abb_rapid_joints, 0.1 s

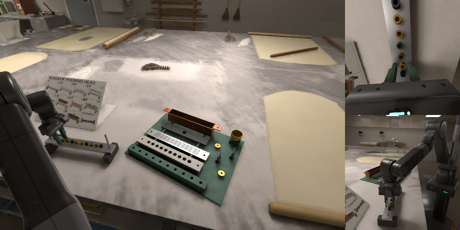R joints 7 57 56 0 67 -38, 697 -140 70, 0 0 -100, -52 86 0, 28. Torso joints 482. Base. Camera -109 -65 677, 53 -59 -61, -74 -67 0
MoveAbsJ [6.7,56.9,55.6,0.1,67.4,-37.9], vmax, fine, tool0;
g_MoveTo 27.7;
Set_torso [482.1];
Set_base [0.0,0.0,0.0];

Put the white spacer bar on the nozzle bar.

MoveAbsJ [6.7,55.9,55.3,0.1,68.7,-37.9], vmax, fine, tool0;
Set_base [0.1,-0.1,0.0];
